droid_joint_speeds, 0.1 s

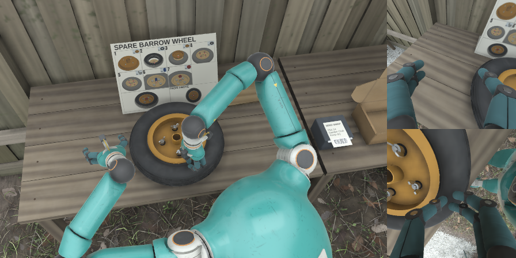R joints 152 47 -86 118 -57 79 95, 331 16 124, 0 0 -100, -100 -8 0, 5, tips 0 -17 146, 12 10 143, -12 1 141. L joints 87 87 -23 134 -115 84 -30, 543 229 199, 81 -11 -58, -14 -99 -1, 105, tips 0 62 145, 12 -60 147, -12 -60 147. Torso joints 345. Base. Camera -115 394 1246, 42 -36 -84, -64 -77 1

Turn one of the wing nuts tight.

[-0.32, -0.03, 0.23, -0.17, -0.20, 0.33, -1.52, 0.93, 0.000, 0.000, 0.000, 0.000, 0.000, 0.000, 0.000, 0.000, 0.000, 0.00, 0.00, 0.00, -0.01, 0.00, -0.01, -0.01, 0.17, 0.000, 0.000, 0.000, 0.000, 0.000, 0.000, 0.000, 0.000, 0.000, 0.000, 0.000, 0.000, 0.00]
